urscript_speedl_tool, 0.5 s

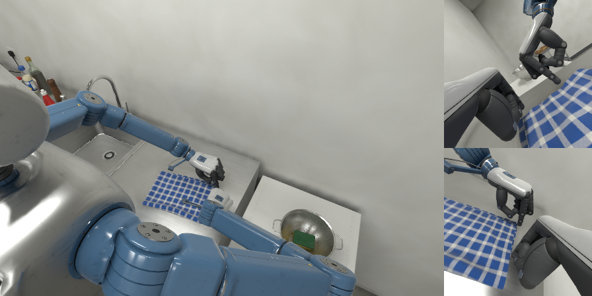R -21 1056 613, -18 98 13, 45 -3 89, 0, tips 30 62 114, 25 67 176, 9 62 106, -14 57 94, -31 55 85. L 8 1050 745, 44 87 -23, -78 50 38, 0, tips 30 -63 114, 24 -68 177, 9 -62 105, -15 -58 94, -31 -55 85. Camera 1149, 2 72 69, 100 -3 0

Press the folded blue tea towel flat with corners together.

speedl(in_tool([0.013, 0.026, 0.006, 0.00, 0.00, 0.00]), a=5) # right
rq_move(255) # right
set_thumb([0.000, 0.000, 0.000]) # right
set_index([0.000, 0.000, 0.000]) # right
set_middle([0.000, 0.000, 0.000]) # right
set_ring([0.000, 0.000, 0.000]) # right
set_little([0.000, 0.000, 0.000]) # right
speedl(in_tool([0.007, 0.015, 0.023, 0.00, 0.00, 0.00]), a=5) # left
rq_move(254) # left
set_thumb([0.000, 0.000, 0.000]) # left
set_index([0.000, 0.000, 0.000]) # left
set_middle([0.000, 0.000, 0.000]) # left
set_ring([0.000, 0.000, 0.000]) # left
set_little([0.000, 0.000, 0.000]) # left
